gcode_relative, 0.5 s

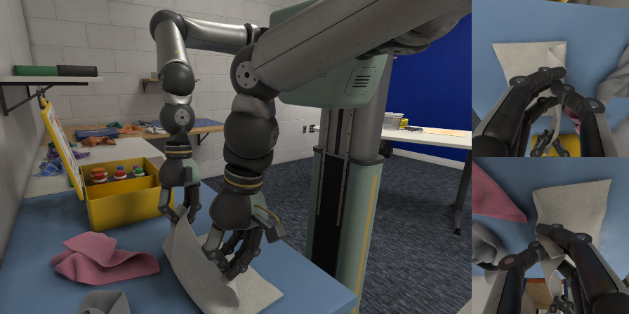R 506 48 101, 7 15 -99, -100 -4 -8, 0, tips 0 -6 144, 23 -10 142, 0 9 149, -23 -9 142. L 487 241 112, 8 -13 -99, 100 3 7, 0, tips 0 9 144, 23 11 141, 0 -7 148, -23 10 141. Base. Camera 676 580 412, -49 -83 -28, -86 51 1

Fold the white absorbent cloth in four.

T1 G91 G1 X-24.6 Y-3.9 Z-15.1 A0.5 B-10.2 C1.6 S0.0
T2 G91 G1 X-35.0 Y-3.3 Z-19.8 A0.0 B-10.6 C1.5 S0.0
